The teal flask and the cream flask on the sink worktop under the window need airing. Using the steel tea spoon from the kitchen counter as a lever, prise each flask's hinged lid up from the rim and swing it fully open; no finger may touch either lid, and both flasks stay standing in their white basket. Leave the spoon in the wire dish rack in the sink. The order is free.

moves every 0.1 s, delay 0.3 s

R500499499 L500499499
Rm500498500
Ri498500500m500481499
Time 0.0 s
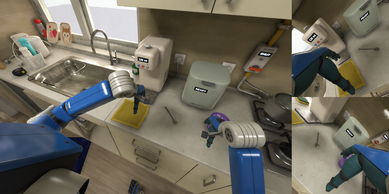C546 R572625316500600500528500596096t515488623i521606624m504606625e576629229 L491607346500600500472500404096t515512623i521394624m504394625e409594310 E517546

Ri496500500m500456485
Ri495500500m501444462
Rm502458456
Ri498500500m502481468
hold
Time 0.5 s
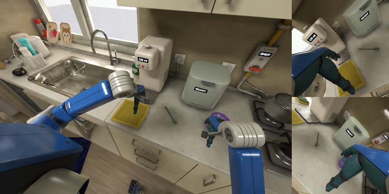C546 R572625316500600500528500596086t515488623i518605624m504573618e576629230 L491607346500600500472500404096t515512623i521394624m504394625e409594310 E517546

Rm501499493
Rt500501500i499499500m500500495 Lt500499500i500501500m500501500
R498500503500502500500t500511501i499489501 L499497499501502499500t500489501i500512501m500512500
R494502511500506500500t500514501 L497496499502505496500i500513501
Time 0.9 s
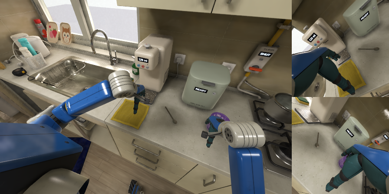C546 R572625316500600500528500596071t515488623i516605624m506543579e576629230 L491607346500600500472500404096t515512623i521394624m504394625e409594310 E517546

R488506522500511500500t500514499i500485496e498497520 L494495500503508493500t500486501i500513501m500512500
R483509531500515500500t500511493i500487489e502494529 L491494502505511491500t500487500i500512500m500512500
R480510536501517500500t500513485i501486483e503492535 L489493503506513489500t500487500i500511500m500512500
R479510537501518500500t500511485i501489487e502489538 L489492503506514489500t500488500i500510500m500512500
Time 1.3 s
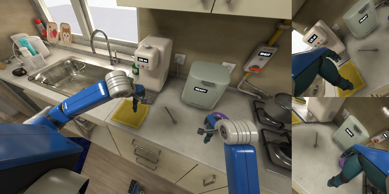C546 R570626318500600500532500595058t515497624i515596625m506544574e574629232 L490607346502600501469502405085t515504624i521405625m504403625e406593308 E517546

R480511537500518500500t501511489i501490493e504485541 L490492502506514489500t500488500i500511500m500512500
R481511537500518500500t501512494i501490498e505481544 L491492502506514489500t500490500i500512500m500512500
R482511536501518500500t501508498e495482542 L491493502506514489500t500491500i500513500m500512500
R483510536501518500500t501509499i501495500e479484538 L492493503506514489500t500491500m500512500
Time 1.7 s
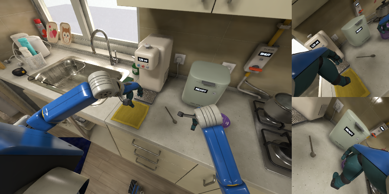C546 R562632335500600500557500582030t516515610i516577608m506544574e576626245 L487604348520598508451516414053t515487624i521419626m504419625e395593297 E517546

R482511536501518500500t500502500i500499500e469485535 L492492503506514489500t500490500i500506500m500505500
R482512535501518500500t500500499i501496498m500500499e467484534 L491492502506513489500t500497500i500504500m500505500
R482517533501517500500t501500500i500497500m500500501e467482531 L490493502506514488500t500496500m500502500
R483525530501515500500t501502500m500500501e474478529 L491493503506514488500t500497499i500504499m500503499
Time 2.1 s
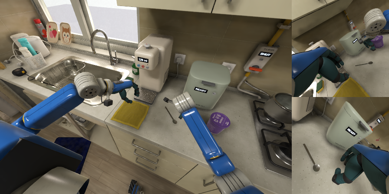C546 R554637351500600499577500564015t517526607i517568608m506544574e572619263 L484601350537592510438532428028t515476625i521433626m504433626e386591285 E517546

R486531526501512501500i500501501e484476527 L492492504506514489500t500491498i500506498m500504499
R491533521501510501500t500506498i501494498m500500498e488476525 L493493503506514489500t500499500i500499500m499500500
R495527514501507501500t500501500i500499500m500500499e489480520 L494493503506514489500i500498501m500499501
R498517508500505500500t500504499i501495499m500500498e491484513 L493493503506514489500i500497501
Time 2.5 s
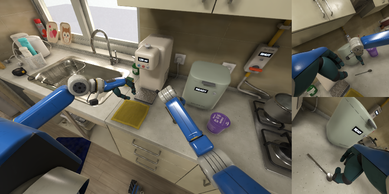C546 R546646365501600500590499544012t518527606i517565608m506543575e560611277 L480598351554584509433549445018t515470624i521438625m504437625e383591278 E517546

R499508502t500499501i500503501m500500501e494491508 L493492502506514490500i500499500m500499500
L492492502506514490500
Ri499503501 L492492503506514489500
L492493503506514489500
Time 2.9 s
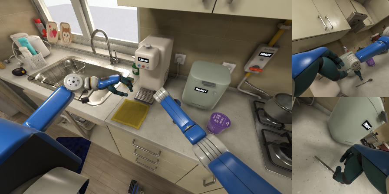C546 R544656371501600500594499535007t518530606i518562607m506543573e555602285 L477595353568573503432564464018t515470624i521437626m504436626e389600277 E517546

L493493503506514490500
R501499499 L493493504506514489500
L493493504506513489500
L493493504506513489500
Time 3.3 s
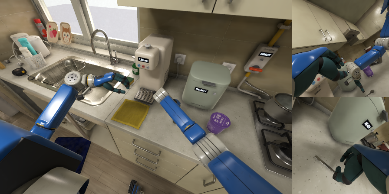C546 R543657371500600500594500535010t518529606i517565608m506543574e555601285 L473592355579562494438577484019t515470624i521436625m504436625e397606282 E517546

L493493503505513490500
L494494503505512492500
L496495502504509494500
L498496500502506496500
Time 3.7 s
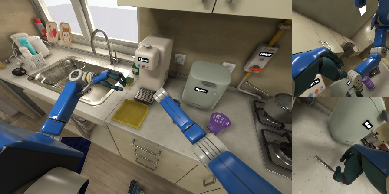C546 R543657371500600500594500535010t518529606i517565608m506543574e555601285 L471590356585550484449586500019t515470624i521436625m504436625e405608290 E517546

R501498498 L500497499501503498500
hold
hold
hold
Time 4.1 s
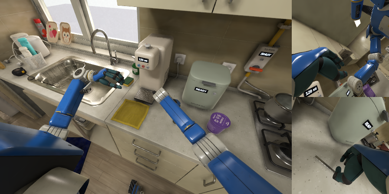C546 R543657371500600500594500535010t518529606i517565608m506543574e555601285 L468588357587542474459591512019t515470624i521436625m504436625e410607297 E517546

hold
hold
R501497498 L501497497
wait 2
R501498498
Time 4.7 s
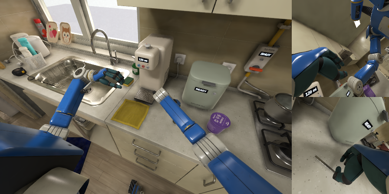C546 R543657371500600500594500535010t518529606i517565608m506543574e555601285 L468588357587542474459591512019t515470624i521436625m504436625e410606298 E517546

hold
R501499498i500499500
R501503498
R501509497e501498500
R501516496501500501500e502498502
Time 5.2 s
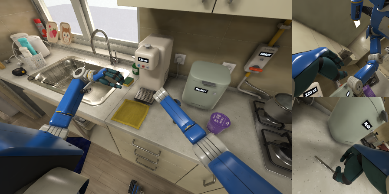C546 R544656371500600500594500535010t518529606i517565608m506543574e555602285 L468587357587542474459591512019t515470624i521436625m504436625e410606297 E517546

R503520496e502498503
R502520497e499495504
R502516498e497494506
R501511499e496494505
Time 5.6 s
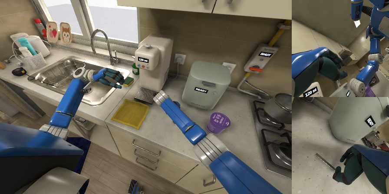C546 R544662370500600500594500535010t518529606i518564608m506543574e556602285 L468587357587542474459591512019t515470624i521436625m504436625e410607297 E517546

R501506499e497496504
R500502498
hold
hold
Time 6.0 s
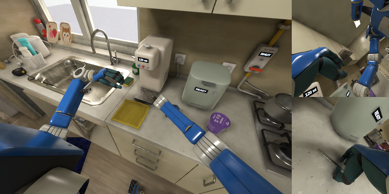C546 R544669370500600500594500535010t518529606i518564608m506543574e556600286 L468587357587542474459591512019t515470624i521436625m504436625e410607297 E517546

hold
R501499499
R501501499
R500502498e498495504
R501498498e498498501
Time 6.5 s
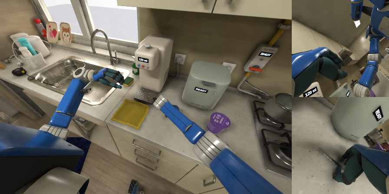C546 R544670370500600500594500535010t518529606i518564608m506543574e556600286 L468587357587542474459591512019t515470624i521436625m504436625e410606297 E517546

Re497501500
hold
hold
hold
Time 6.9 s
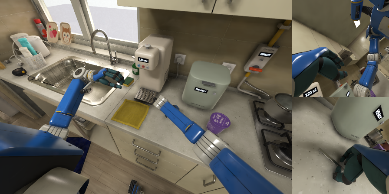C546 R544670370500600501594500535010t518529606i518564608m506543574e556600287 L468587357587542474459591512019t515470624i521436625m504436625e410607297 E517546

hold
Rt500501500i500499500
R499498498t500505500i501495500
R497498497
Ri501495500
Rt500502500i500495500
Ri500495500
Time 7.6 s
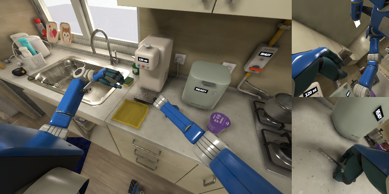C546 R544670370500600500594500535006t518531606i518562608m506543574e555600286 L468587357587542474459591512019t515470624i521436625m504436625e410606297 E517546

Rt500497500i500495500
Ri501495500
Rt500500499i500499499
Rt501505498i501497497m500500499
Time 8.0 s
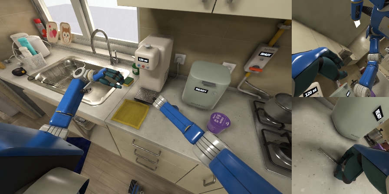C546 R543670370500600500594500535000t518534607i518556608m506543574e555600286 L468587357587542474459591512019t515470624i521436625m504436625e410606297 E517546

Rt501509497i501495496m500500497
Rt501510496i502492495
Rm500500497
R501498498i501491495m500500497
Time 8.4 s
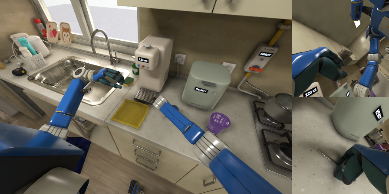C546 R543670370500600500594500535000t518534606i519554607m506543574e555600286 L468587357587542474459591512019t515470624i521436625m504436625e410606297 E517546

R501496499t500510495m500500497e501494504
R501494499t501510495m500500497e503493505
R501490499e505495504
R500487497m500500497e509497501
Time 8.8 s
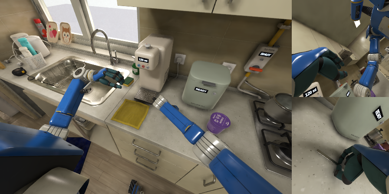C546 R543670370500600500594500535000t518535606i521554608m506543570e555600286 L468587357587542474459591512019t515470624i521436625m504436625e410607297 E517546

R501477495503494500500
R502467491507487500500m500500497
R504462487509484500500
R504463485509484501500
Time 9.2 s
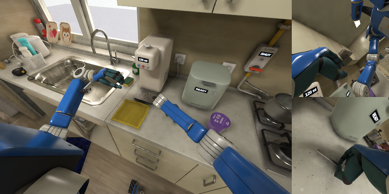C546 R543665369500600501593500536000t517535607i519554608m506543566e559599287 L468587357587542474459591512019t515470624i521436625m504436625e410607297 E517546

R503469486509483501500m500501498
R502476487509483500500
R502481487509483500500
R502484487509483500500
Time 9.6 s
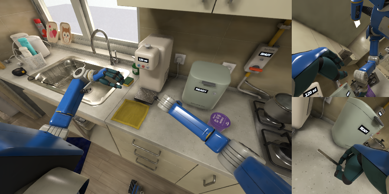C546 R544652366498599512584495554000t517535607i519554608m506543564e577603281 L468587357587542474459591512019t515470624i521436625m504436625e410607297 E517546

R502485487509483500500
R503485486509483500500
R503486485509483501500
R503486486509483501500
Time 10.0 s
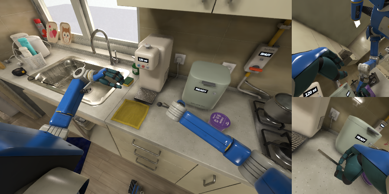C546 R544643361492596526566485574000t517535607i519554608m506544563e591604272 L468587357587542474459591512019t515470624i521436625m504436625e410606297 E517546

R503486486509484501500
R503486486510484500500
R503486486510483500500
R503486486509483501500 L502498498
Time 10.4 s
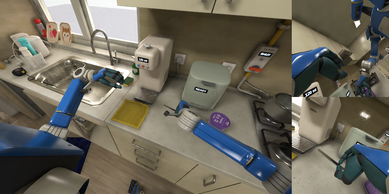C546 R545637356484592536546475585000t517535607i519554608m506544563e603603263 L468587357587542474459591512019t515470624i521436625m504436625e410606298 E517546

R504486486509483501500e524483480 L509499496
R504486486509483501500e522482480 L518501493
R503486486509483501500e518484481 L529503490
R503486487509483500500e516485481 L537503487
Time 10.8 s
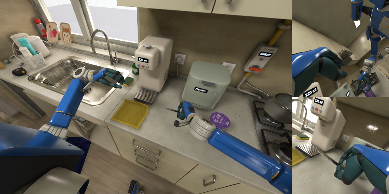C546 R545631351474586543524463590000t517534607i519554608m506544563e614598253 L469587357587542474459591512019t515470624i521436625m504436625e410606298 E517546

R504486487510483500500e514485483 L539503487
R504486487510483501500 L540504487
R503486487509483501500 L540504486
R503486487509484501500 L539504486
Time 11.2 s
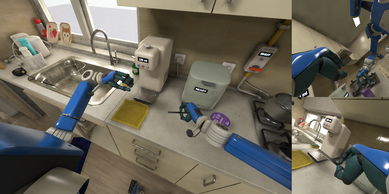C546 R546626346464581546504452588000t517534607i519554608m506544563e622591244 L479589354587542474459591512019t515470624i521436625m504436625e413610296 E517546

R503486487509483500500 L539504487
R502486487509483500500 L539504487
R502486488509483501500t502511494i501492496m500501500 L539503487e516506500
R502486488509483501500 L539504487e516505500
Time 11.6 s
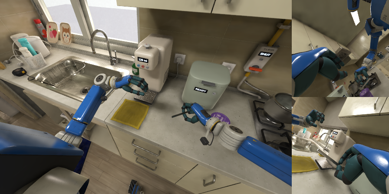C546 R547620340450574546482439577000t517534607i519554608m506544563e627586237 L498591348587542474459591512019t515470624i521436625m504436625e420615294 E517546

R502485488510483500500 L539504487e518505500
R502486488510483500500e500501498 L538503487
R501486487509483501500e499503500 L538503486
R501486487509483501500 L537504487
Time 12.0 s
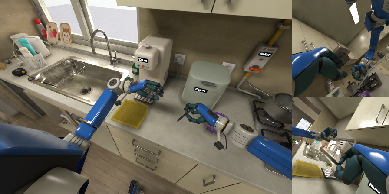C546 R547614335439567542464430561000t518535607i519554608m506545562e629583234 L515594344587542474459591512019t515470624i521436625m504436625e427618294 E517546

R501485488509483500500 L535504488
R501486489509483500500 L529503490
R501487490508485500500 L520501493
R500488491507487500500 L511500495
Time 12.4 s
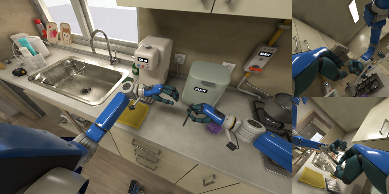C546 R548608330429562534452422540000t518535607i519554609m506545562e628583233 L532596339587542474459591512019t515470624i521436625m504436625e435620294 E517546

R499491493505490500500 L504499497
R499494496503494500500
R498497497
hold
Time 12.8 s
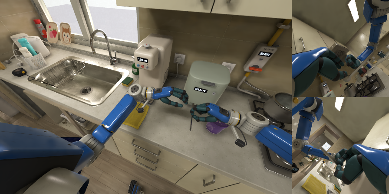C546 R549604326423558526446419520000t518535607i519554609m506545562e628582236 L540597336587542474459591512019t515470624i521436625m504436625e440621294 E517546

R499499499500500500500
hold
hold
R498498499
L497499500
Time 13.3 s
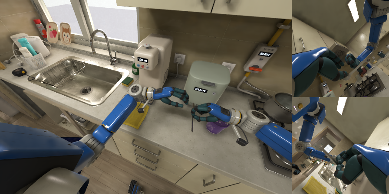C546 R549603325422557524445418517000t518535607i519554609m506545562e628582238 L540597336587542474459591512019t515470624i521436625m504436625e441621294 E517546

L496499500
hold
hold
hold
L502500499
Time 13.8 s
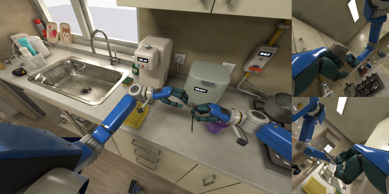C546 R549603325422557524445418517000t518535607i519554609m506545562e628582238 L540597336587542474459591512019t515470624i521436625m504436625e441621293 E517546

L506502498499500500500
L511504497497500501500
L513505496496500501500
L514505495497500501500
L514506494498500501500
